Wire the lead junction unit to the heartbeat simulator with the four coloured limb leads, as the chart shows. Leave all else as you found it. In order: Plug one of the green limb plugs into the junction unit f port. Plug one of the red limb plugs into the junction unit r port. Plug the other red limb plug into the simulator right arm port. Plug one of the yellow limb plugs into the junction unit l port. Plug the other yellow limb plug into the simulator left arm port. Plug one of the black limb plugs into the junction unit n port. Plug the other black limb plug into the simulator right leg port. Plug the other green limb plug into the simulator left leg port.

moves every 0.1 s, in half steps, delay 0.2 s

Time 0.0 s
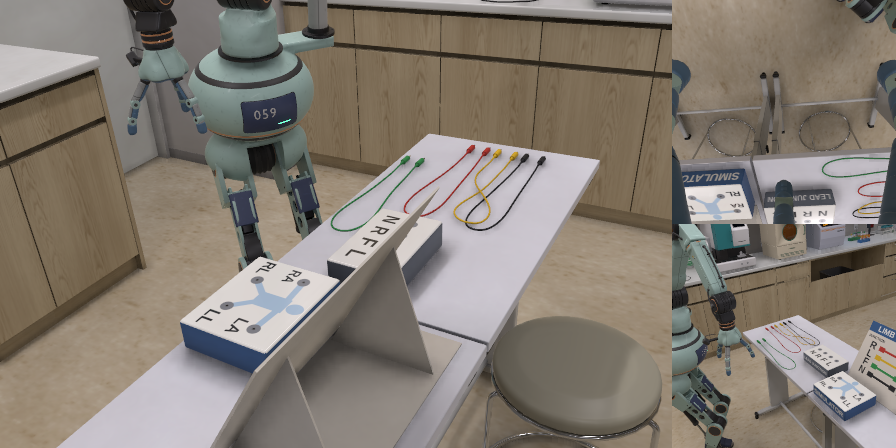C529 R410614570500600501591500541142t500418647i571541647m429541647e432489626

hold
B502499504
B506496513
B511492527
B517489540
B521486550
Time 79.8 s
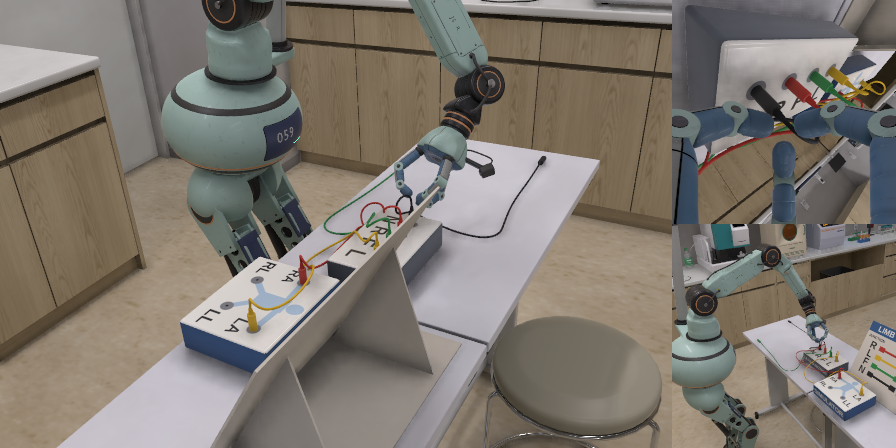C529 R527643525445565448453424455019t500483633i516509632m485509632e516533585

R568474568524496480500i499500500m500499500
R569486569528496479500
R569494569529494476500
R568498568529494476500
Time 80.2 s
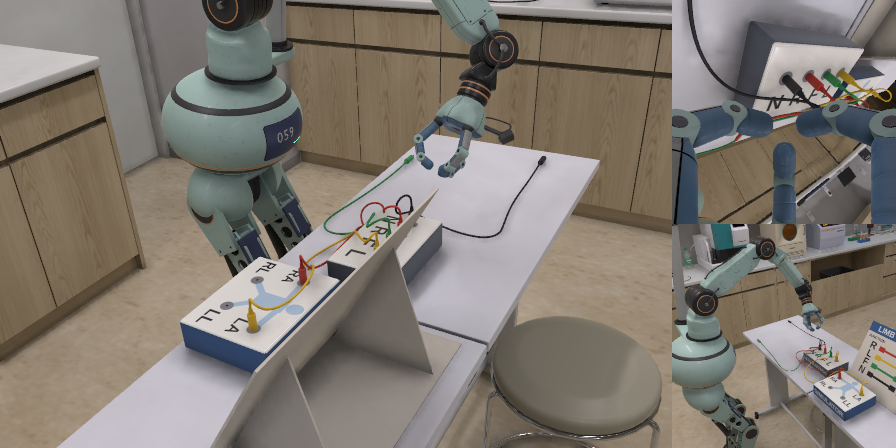C529 R540635538453576455448435445020t500482633i516510633m484509633e515524592

R568500568530496475500
R570502567530496475500
R569506563529494478500
R568510561530494475500
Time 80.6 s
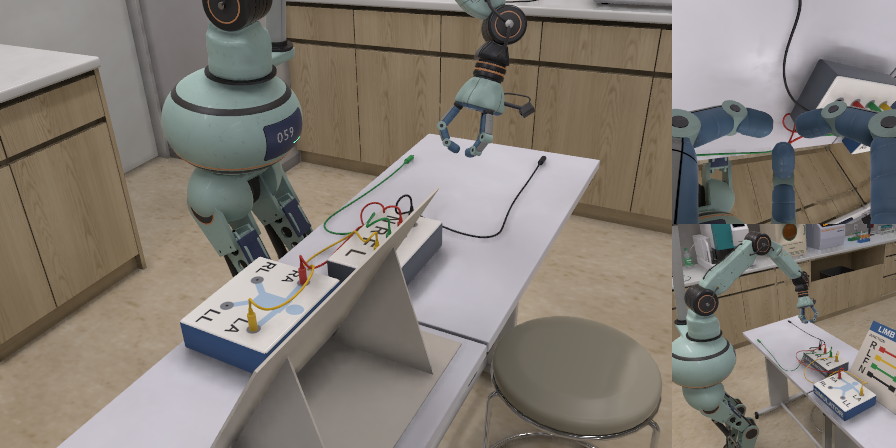C529 R557634556472592473440461430020t500482633i515509633m484509633e515519597

R565512560530496475500
R566516562530494475500
R566520562530494475500
R565522560530496475500
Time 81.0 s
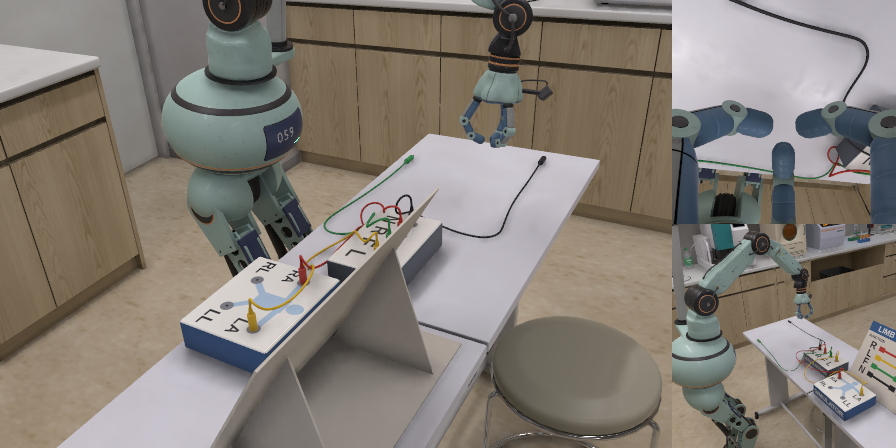C529 R570636568486599491439484422020t500482633i515509633m484509633e516520598

R564522559530496475500
R567524560530494475500
R564524559529494476500
R567526560530494473500
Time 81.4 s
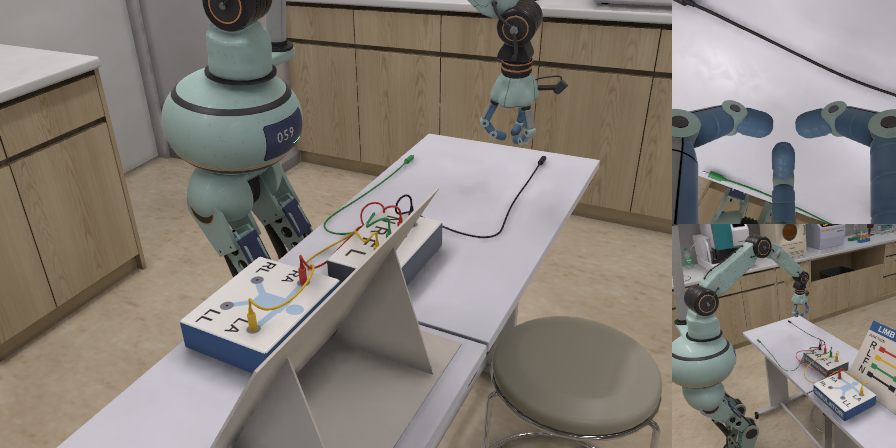C529 R585641583504599513442513420020t500482633i515510633m484509633e519525598

R564528559530496473500
R562540558529496476500
R554554556524496480500
R538564544518498485500
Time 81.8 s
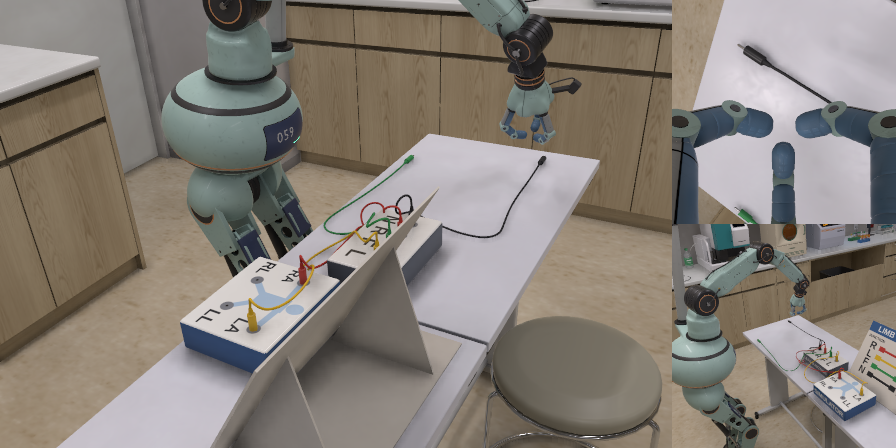C529 R599646597520592534450539423020t500482633i515510633m484509633e523534598

R520560528509500491500
R508538514
R502514504
hold
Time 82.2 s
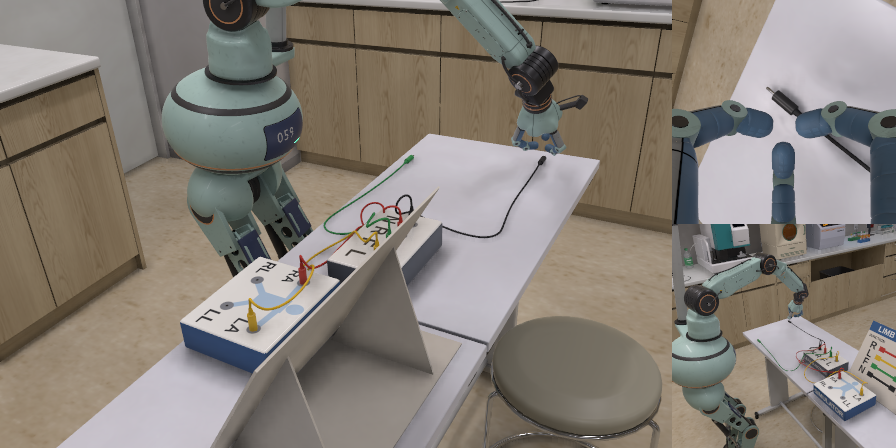C529 R608658607527585546456553428020t500482633i515510633m484509633e528548599

hold
R498522505500498500500
R496540511
R497542512502498499500
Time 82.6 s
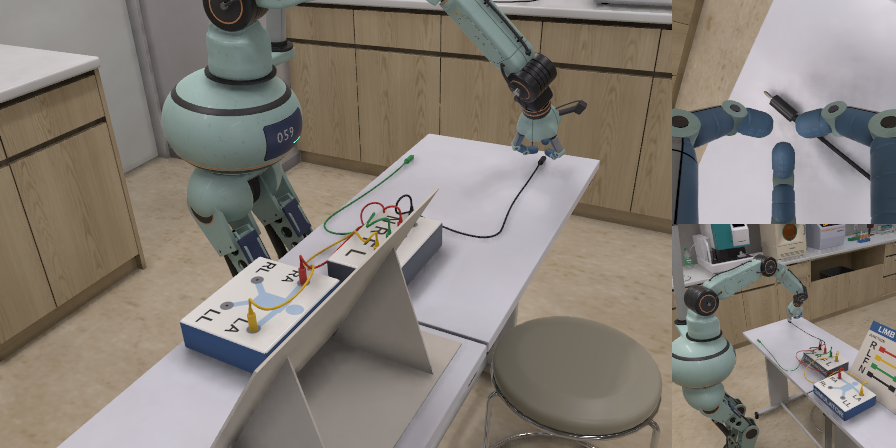C529 R608659608528584546457554428020t500482633i515510633m484509633e528550599

R500532509
R500522504
R501514502t500505500i496497500m505498500
R501510502
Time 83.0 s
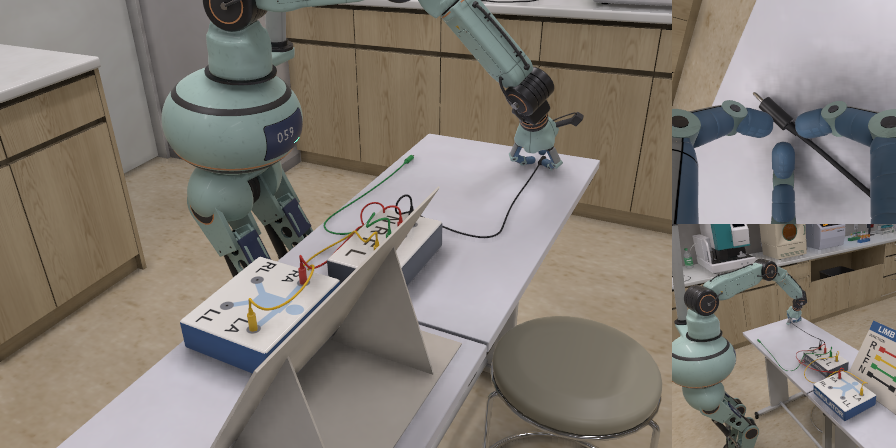C529 R608667610527584547458555428020t500482633i515510633m484509633e530556599

R499510503t500505500i496497500m505498500
R498512501t500499500i496498500m505498500
Ri496498500m505498500
R500512500i496498500m505498500
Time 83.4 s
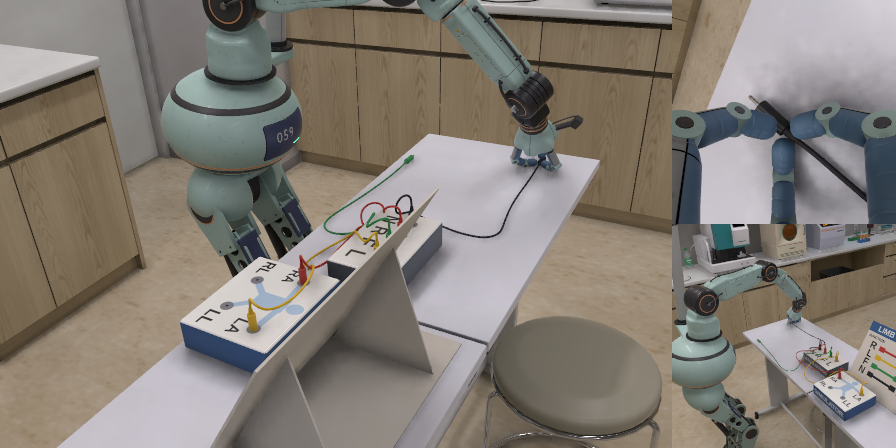C529 R608668610528584547458555428012t500485632i512507633m488506633e530557599

Rt500499501i499500500m501501500
R501506502t500503499i496499497m504500497
R501500502t500504498i495498496m506499496
R498492501
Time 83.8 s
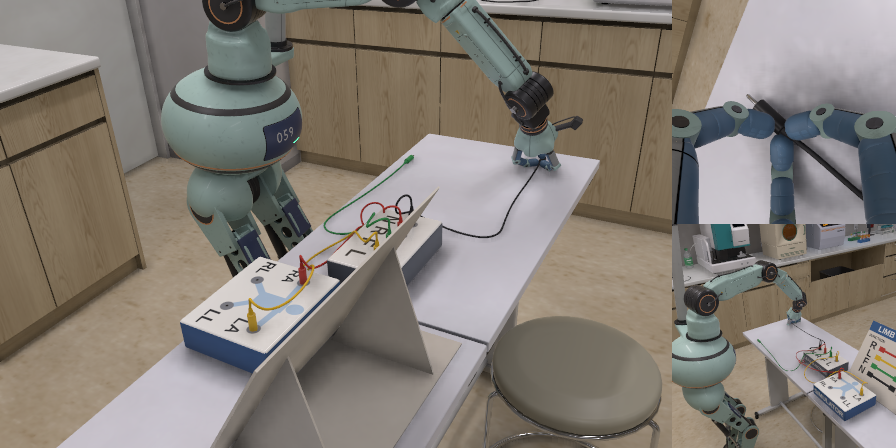C529 R608669610528584547458555428009t500483632i510504633m490504633e530558599

R497482499
R498470496t500502500i494498497m506498497
R497462493t500502500i493498496m506497496
R492460488t500503499i492497495m507497495
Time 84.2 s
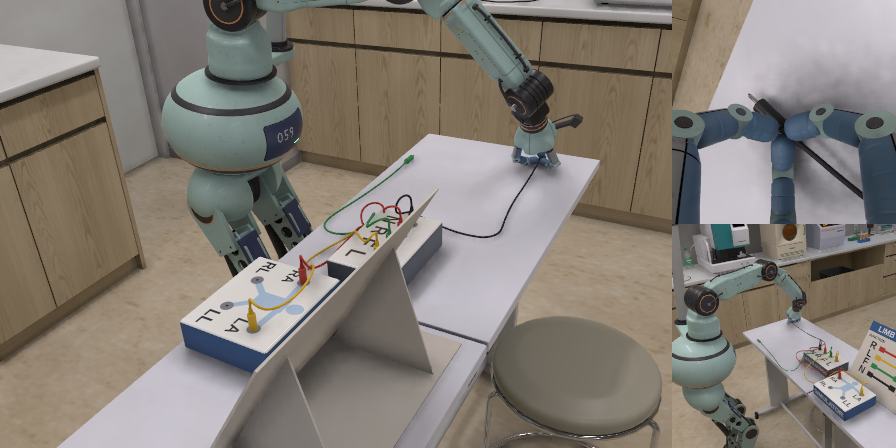C529 R608667610528584547458555428006t500487630i510504632m491504632e529556599

R491464484t500503499i491496494m509496494
R493476490t500504499
Rt500504499i490496493m510496493
Rt500503499i489496493m511496493
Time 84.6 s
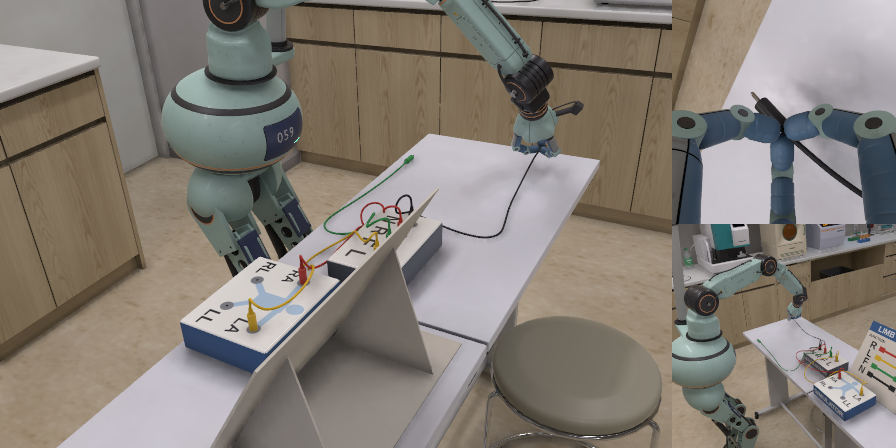C529 R606659608528584547458555428005t500488630i509504633m491503633e528548598

Rt500502499
R496498495498500501500t500502499m511496493
R472484482490500507500
R446468468482502513500t500503499i488496492
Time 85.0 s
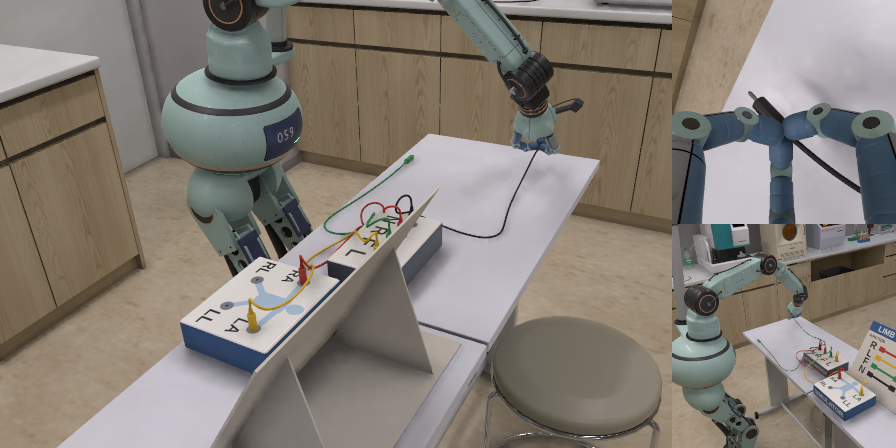C529 R606658607528584547458555428002t500491629i509502633m492502633e527547598

R426458459478502514500m512496492
R417454454475502518500
R414452451472502520500
R416454451472500520500
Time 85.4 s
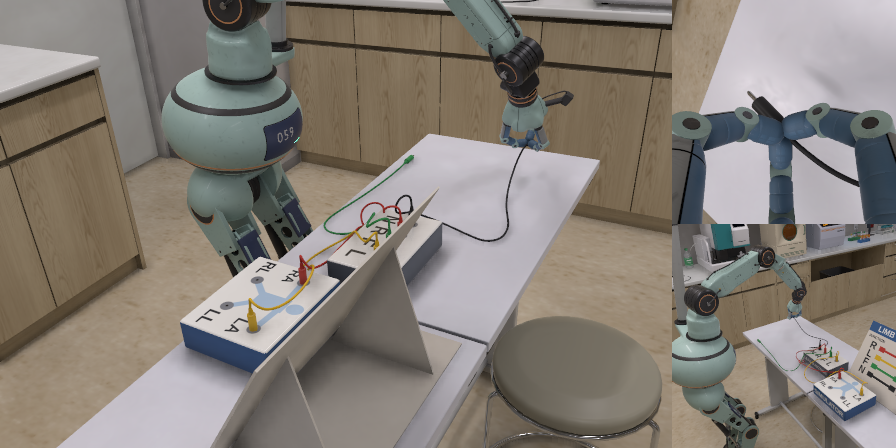C529 R596652601522590537453543423001t500491630i509502633m492502633e523535598

R412458448473500519500
R411464446475502518500
R410470442475502518500
R411478444478502519500
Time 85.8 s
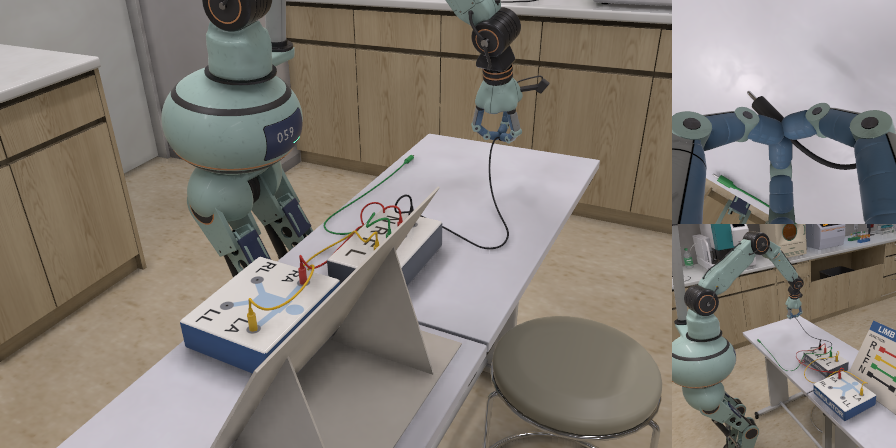C529 R577643589511598518449521417001t500491630i509502633m492502633e514518599

R411486440479502516500
R410490438481500515500
R410496438481500515500
R410500438482502513500
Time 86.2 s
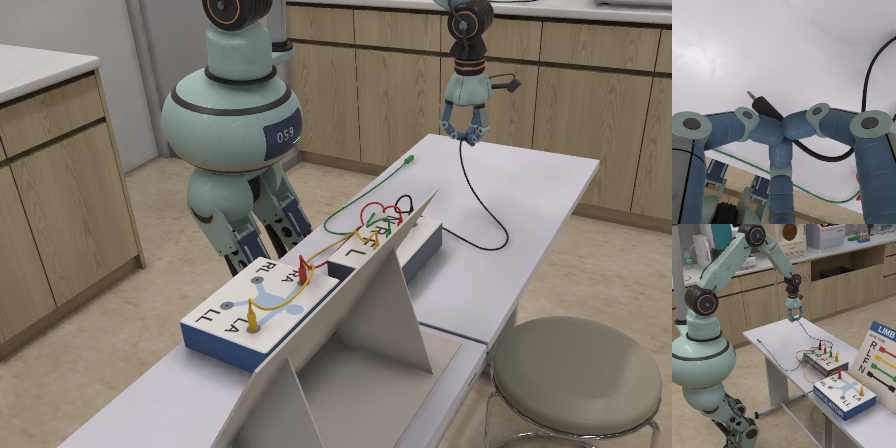C529 R557638576500600501446501416001t500491630i509502633m492502633e506508598

R410500438482502513500
R410500438482500513500
R409500436482500513500
R410500438482502513500
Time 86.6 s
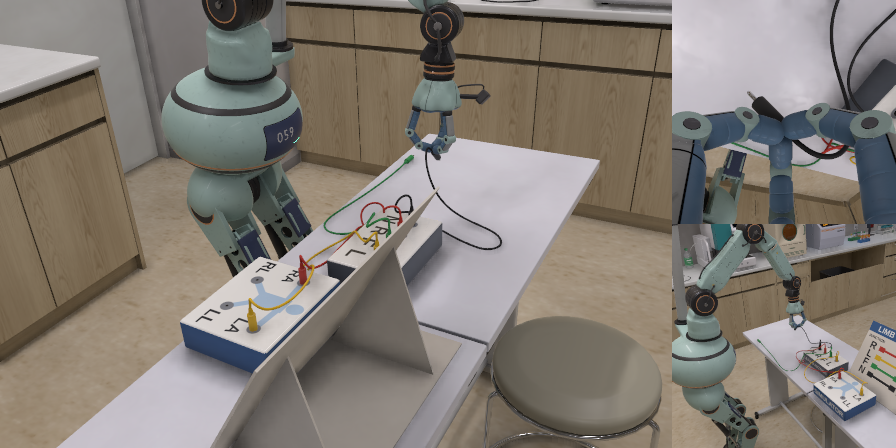C529 R537637562491599489446485417001t500491630i509502633m492502633e500504595

R410500438482502513500
R411500435482502513500
R412502433482502513500
R414502432482500513500
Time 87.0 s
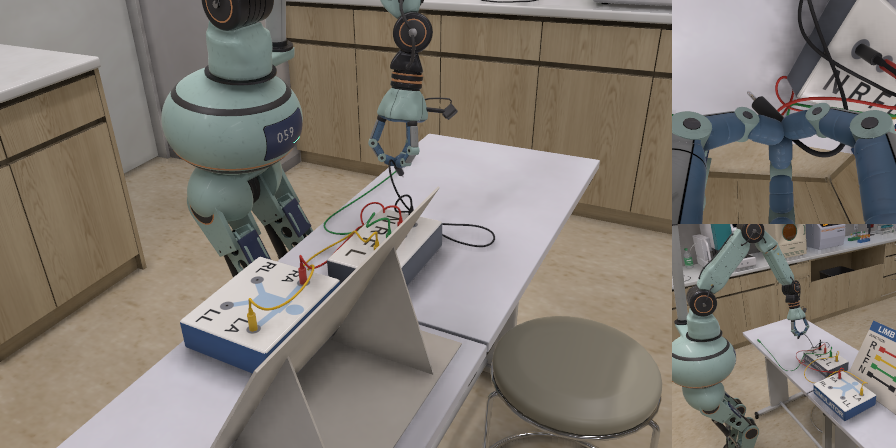C529 R515637546481595474447468421001t500491630i509502633m492502633e493502588

R417500428482500513500
R419500425482502513500
R421502424480502514500
R424502420480502514500
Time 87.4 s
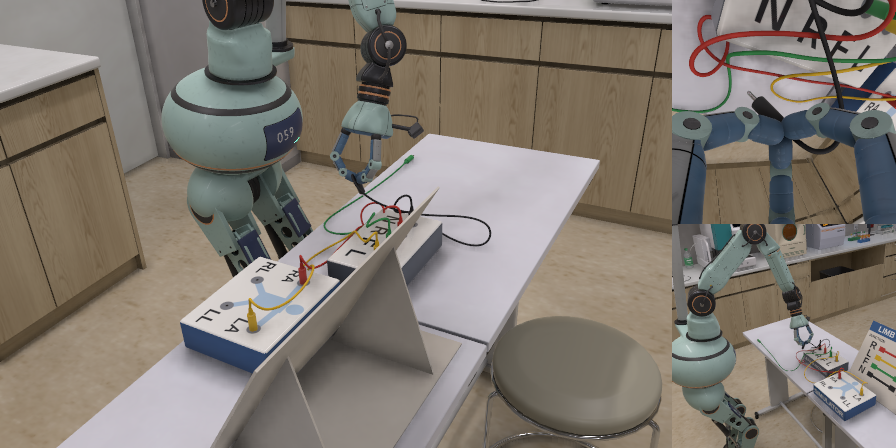C529 R498637532474590464449456426001t500491630i509502633m492502633e489502583

R429500416482502513500
R430500413482500513500
R432500414482500513500
R431502411480502514500
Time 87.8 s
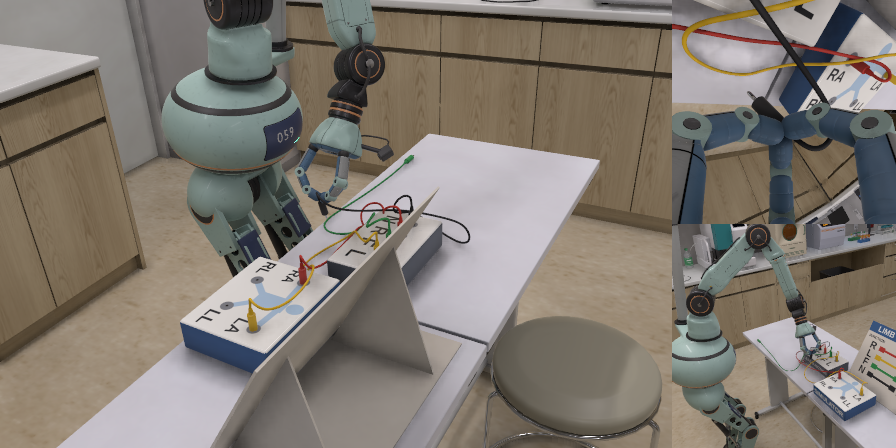C529 R482637514466582453453442433001t500491630i509502633m492502633e485506574

R433504412482502513500
R435506415482500513500
R442520432486500508500
R456532452491500504500
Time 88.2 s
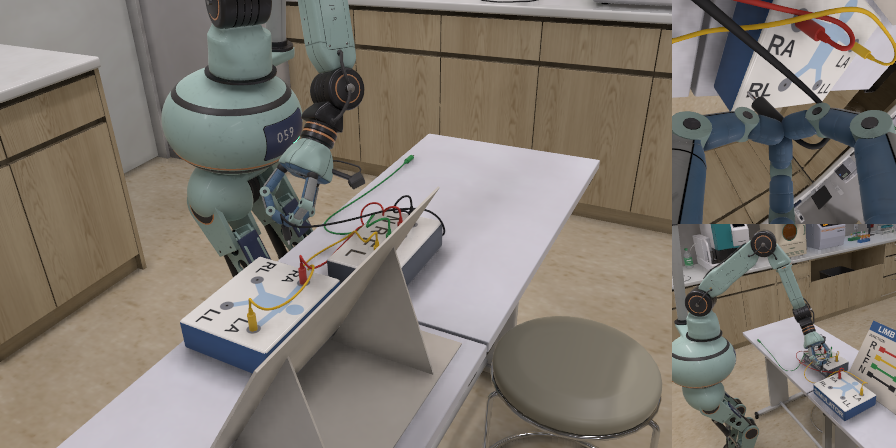C529 R467637495458572444458430442001t500491630i509502633m492502633e480513564

R477524473
R494508492
hold
hold
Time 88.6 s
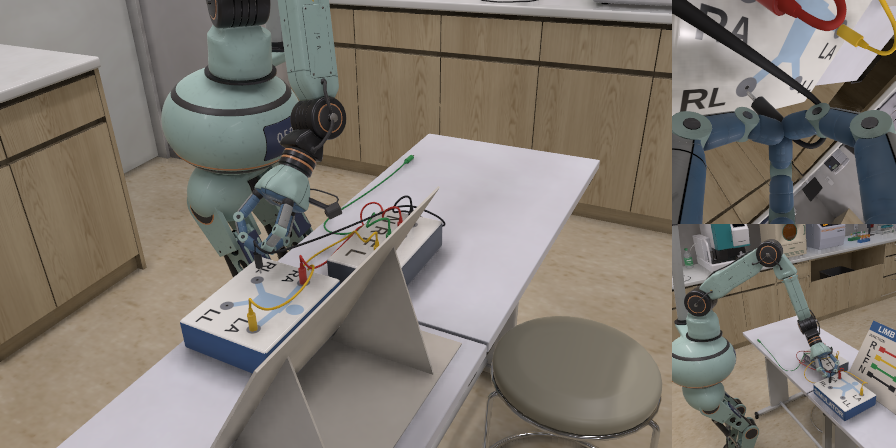C529 R457642484455566440461425447001t500491630i509502633m492502633e476521556

R497502499498500501500
R495506498496500500500
R493508499
R495508498
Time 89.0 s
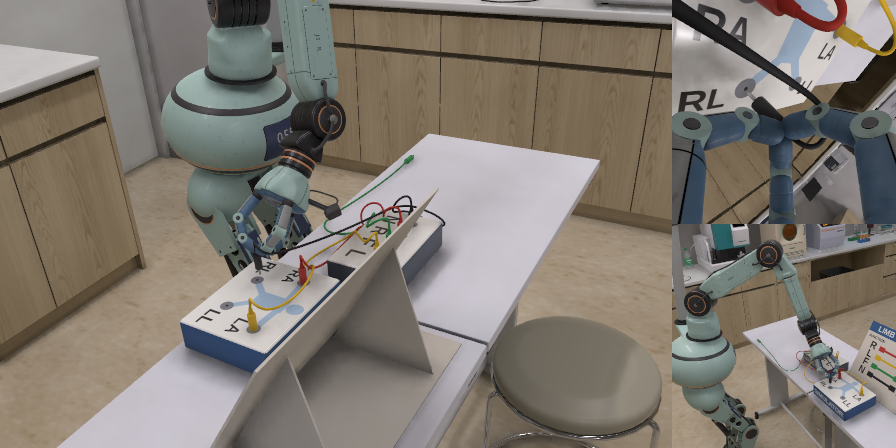C529 R457642484455565439461424447001t500491630i509502633m492502633e476522556

R495508498
R496508500
R497506499
R500506500
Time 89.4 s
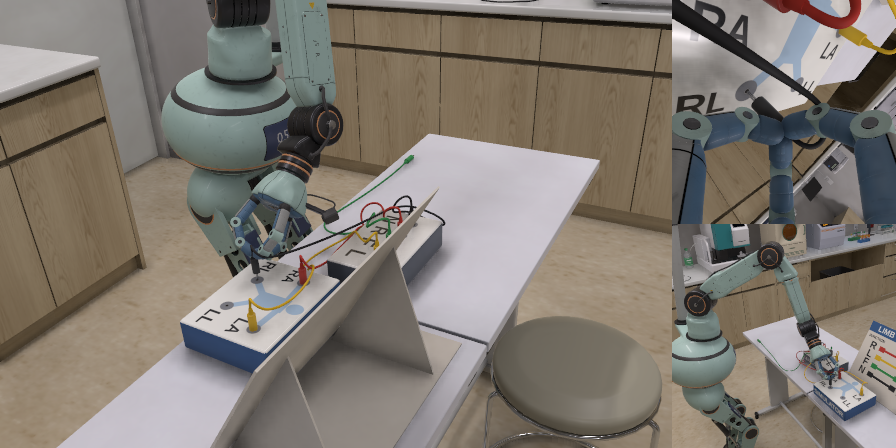C529 R456644483456565438461424449001t500491630i509502633m492502633e476523555

hold
hold
hold
R500506500
